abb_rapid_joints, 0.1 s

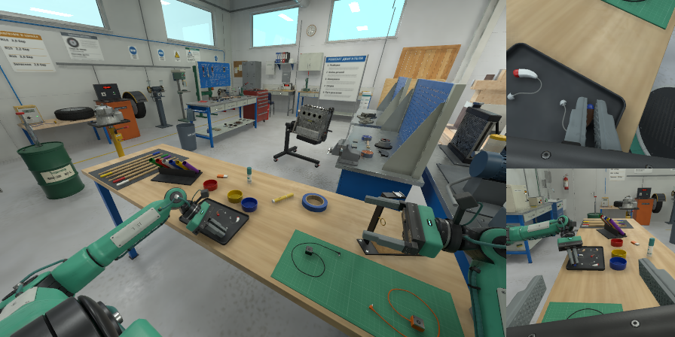R joints 38 8 -11 102 -85 82 -52, 581 -17 227, -4 100 -7, 98 5 17, 110. L joints -7 58 13 109 -78 76 -58, 489 405 19, 29 -70 -65, -92 -38 0, 10. Torso joints 587. Camera 132 50 545, 76 46 -46, 52 -85 0
T_ROB_R: MoveAbsJ [38.4,8.4,-11.2,101.6,-84.8,82.1,-51.5], vmax, fine, tool0;
T_ROB_R: g_MoveTo 110.0;
T_ROB_L: MoveAbsJ [-6.6,58.2,12.9,108.6,-77.5,76.1,-58.3], vmax, fine, tool0;
T_ROB_L: g_MoveTo 9.5;
Set_torso [587.1];

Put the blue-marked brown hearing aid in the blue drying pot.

T_ROB_L: MoveAbsJ [-6.4,58.6,13.2,109.1,-77.2,76.3,-57.6], vmax, fine, tool0;
T_ROB_L: g_MoveTo 8.1;
